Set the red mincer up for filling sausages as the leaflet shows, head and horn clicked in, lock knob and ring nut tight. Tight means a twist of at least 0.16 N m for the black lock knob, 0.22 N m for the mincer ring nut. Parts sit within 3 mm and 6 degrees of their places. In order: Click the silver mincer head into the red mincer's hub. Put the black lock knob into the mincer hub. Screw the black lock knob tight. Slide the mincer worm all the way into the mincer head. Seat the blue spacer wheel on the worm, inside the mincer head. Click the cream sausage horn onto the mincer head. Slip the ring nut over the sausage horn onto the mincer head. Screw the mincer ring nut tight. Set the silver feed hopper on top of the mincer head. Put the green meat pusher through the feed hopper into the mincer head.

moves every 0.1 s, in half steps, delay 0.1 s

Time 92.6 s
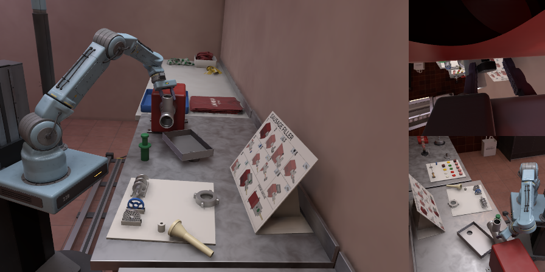C523 R462614617534583455585494553043e412545570

R496504499537502527500
R496500506541516528500
R495500510543534525500
R494500515541550520500
R498500513534560514500
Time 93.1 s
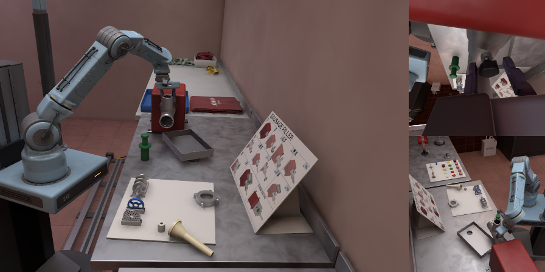C523 R461615618509598485593497537043e419542557

R499502511522550509500
R501502508513530506500
R502500506508516504500
R503500501
hold
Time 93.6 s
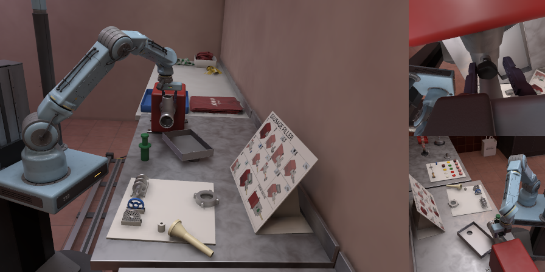C523 R461615620500600500600500504043e421542552

R500500500500500500500
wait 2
R508500518
R518498534
R534498531
R548498511
